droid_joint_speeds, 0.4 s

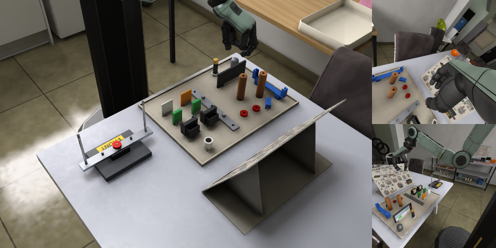R joints -50 16 103 6 -83 -11, 421 470 1071, 0 -1 -100, 48 88 -1, 36, tips 19 28 149, 31 84 150, 8 84 150, -14 49 80. Torso joints 840. Base. Camera 1455 265 1778, -70 3 -71, 4 100 1

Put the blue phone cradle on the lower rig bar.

[-0.11, 0.24, -0.36, 0.36, 0.01, -0.57, 0.68, 0.000, 0.000, 0.000, 0.000, 0.000, 0.000, 0.000, 0.000, 0.000, 0.000, 0.000, 0.000, 0.000, 0.000, 0.000, 0.000]
